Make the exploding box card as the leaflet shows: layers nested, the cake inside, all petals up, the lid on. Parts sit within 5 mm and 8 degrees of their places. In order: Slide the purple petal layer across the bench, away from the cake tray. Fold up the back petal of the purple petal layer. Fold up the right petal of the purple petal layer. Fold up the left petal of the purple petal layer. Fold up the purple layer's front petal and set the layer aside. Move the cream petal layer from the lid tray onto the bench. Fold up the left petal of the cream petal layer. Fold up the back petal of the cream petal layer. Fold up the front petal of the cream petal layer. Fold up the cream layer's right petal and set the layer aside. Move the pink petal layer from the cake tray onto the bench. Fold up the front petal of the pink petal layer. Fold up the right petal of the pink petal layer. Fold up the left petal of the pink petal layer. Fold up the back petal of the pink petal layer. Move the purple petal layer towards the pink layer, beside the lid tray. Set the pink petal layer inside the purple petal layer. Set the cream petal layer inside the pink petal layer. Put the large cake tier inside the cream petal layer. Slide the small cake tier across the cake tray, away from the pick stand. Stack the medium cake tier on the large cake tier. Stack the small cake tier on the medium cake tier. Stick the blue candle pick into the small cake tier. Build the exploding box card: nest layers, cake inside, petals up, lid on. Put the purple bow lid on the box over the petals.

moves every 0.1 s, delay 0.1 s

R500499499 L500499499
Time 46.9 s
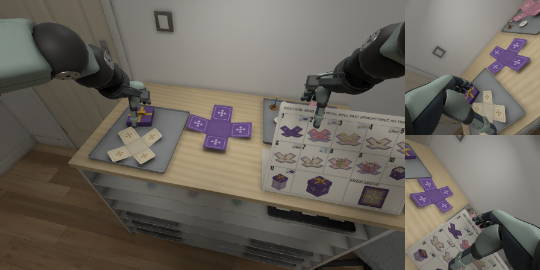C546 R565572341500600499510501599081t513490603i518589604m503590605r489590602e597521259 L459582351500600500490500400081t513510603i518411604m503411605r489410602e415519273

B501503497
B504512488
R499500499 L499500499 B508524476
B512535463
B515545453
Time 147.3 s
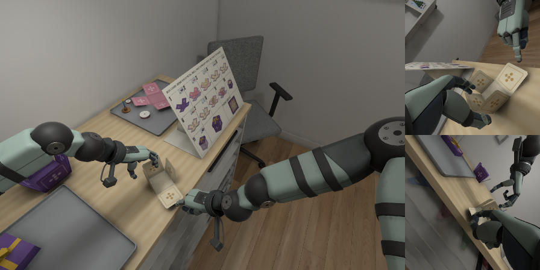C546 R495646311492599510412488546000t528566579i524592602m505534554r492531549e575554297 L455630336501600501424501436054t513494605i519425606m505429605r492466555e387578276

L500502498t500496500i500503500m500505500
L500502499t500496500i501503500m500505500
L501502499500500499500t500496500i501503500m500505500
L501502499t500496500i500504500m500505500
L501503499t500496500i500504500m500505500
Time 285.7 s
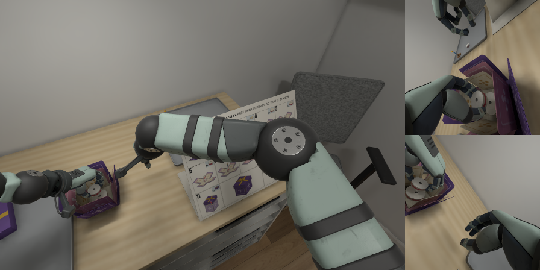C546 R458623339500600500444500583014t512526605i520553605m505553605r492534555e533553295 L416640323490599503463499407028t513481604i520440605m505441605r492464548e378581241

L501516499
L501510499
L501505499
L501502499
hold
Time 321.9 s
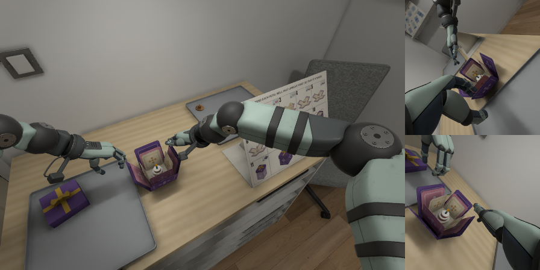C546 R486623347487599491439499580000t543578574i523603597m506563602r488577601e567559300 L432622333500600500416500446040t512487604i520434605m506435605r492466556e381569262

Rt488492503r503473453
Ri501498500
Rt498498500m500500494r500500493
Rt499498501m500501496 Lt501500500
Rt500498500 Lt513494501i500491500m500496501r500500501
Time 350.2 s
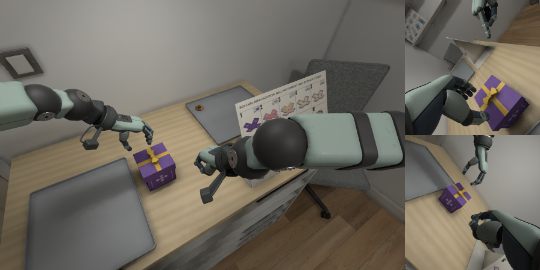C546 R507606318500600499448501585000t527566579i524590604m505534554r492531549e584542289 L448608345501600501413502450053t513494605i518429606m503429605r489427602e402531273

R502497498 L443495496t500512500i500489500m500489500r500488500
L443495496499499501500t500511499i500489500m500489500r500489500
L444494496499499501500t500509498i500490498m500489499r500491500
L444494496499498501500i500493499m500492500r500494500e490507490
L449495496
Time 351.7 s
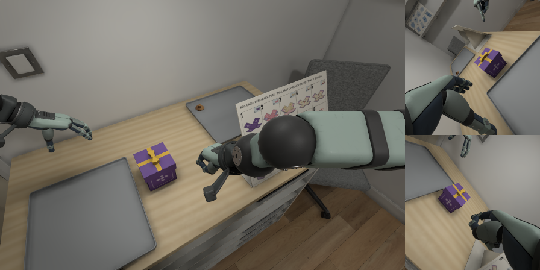C546 R508605317500600499448501585000t527566579i524590604m505534554r492531549e585541289 L405605342500600500415500447081t512511603i518411604m503410605r489410602e394535263

hold
hold
hold
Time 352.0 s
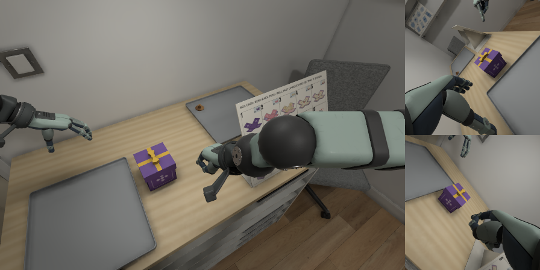C546 R508605317500600499448501585000t527566579i524590604m505534554r492531549e585541289 L405605342500600500415500447081t512511603i518411604m503410605r489410602e394535263

hold
hold
hold
hold
hold
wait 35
done
